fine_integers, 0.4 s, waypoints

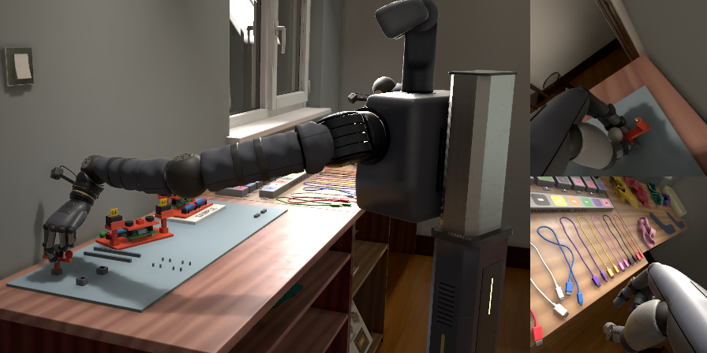R 572 -498 211, -4 -8 -100, 81 -59 1, 13, tips 15 27 124, 15 66 126, 7 44 74, -10 40 66, -22 39 60. L 561 646 52, 8 8 -99, 45 -89 -4, 4, tips 15 -36 124, 22 -55 126, 7 -55 125, -10 -40 58, -21 -40 53. Base. Camera -817 1217 551, 73 -65 -21, -66 -75 2
57218,-49840,21119,27509,14026,-1136,1254,1483,2738,12447,1508,6619,12583,657,4364,7393,-1013,4025,6576,-2153,3868,5981,56085,64583,5159,-29924,-7091,-1525,381,1543,-3609,12413,2249,-5476,12576,719,-5505,12511,-956,-4042,5792,-2132,-4036,5299,0,0,0

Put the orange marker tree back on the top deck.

57218,-49866,21102,27513,14028,-1133,1200,1474,2720,12444,1508,6640,12579,649,4351,7377,-1017,4032,6580,-2128,3864,5985,56128,64443,5442,-29934,-7090,-1523,0,1833,-6114,11365,2018,-4030,11978,568,-4432,11970,-1052,-4179,5616,-2135,-4141,5138,-2,0,1
